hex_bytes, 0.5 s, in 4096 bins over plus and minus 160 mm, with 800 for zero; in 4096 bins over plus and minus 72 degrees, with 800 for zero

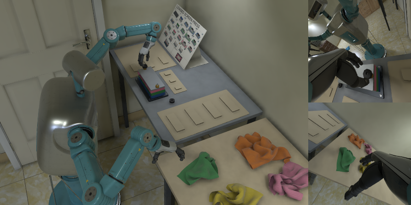R 33 1124 855, 0 100 0, 98 0 20, 96, tips 15 -12 123, 21 106 124, 4 106 125. L -85 1179 1653, -1 100 0, 50 0 87, 46, tips 16 -16 124, 24 -77 126, 6 -77 125. Base. Camera 1318, -2 68 73, 100 2 0

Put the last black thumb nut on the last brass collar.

80080080080080080000080080080080080080080080080059D6D77F680080452185F800800800800800800800800800800800800
